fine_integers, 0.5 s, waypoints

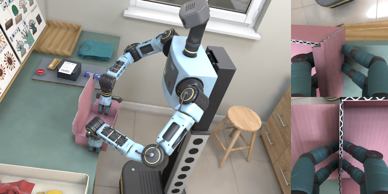R 391 -107 828, 0 0 -100, 29 96 0, 0, tips 18 -6 130, 19 9 132, -19 7 130, -19 -7 130. L 432 135 824, -9 -28 -96, 27 92 -30, 3, tips 19 9 127, 19 -10 128, -19 -10 128, -19 9 128. Base. Camera 506 1050 1960, -21 -74 -64, -98 12 18
39128,-10740,82781,-4567,-31064,-13,0,1760,-566,13024,1857,878,13160,-1857,720,13009,-1857,-742,13046,43197,13473,82384,-4392,-30283,4581,299,1850,900,12734,1857,-1019,12820,-1857,-996,12823,-1857,913,12776,0,0,0

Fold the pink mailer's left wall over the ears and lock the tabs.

39128,-10740,88781,-4319,-31095,-14,2956,1863,-2510,13074,1857,2556,13124,-1857,2578,13075,-1857,-2613,13111,43281,13487,82420,-4396,-30242,4889,0,1850,-1176,11458,1857,2381,10320,-1857,2452,10285,-1857,-2548,10010,12,-21,-4
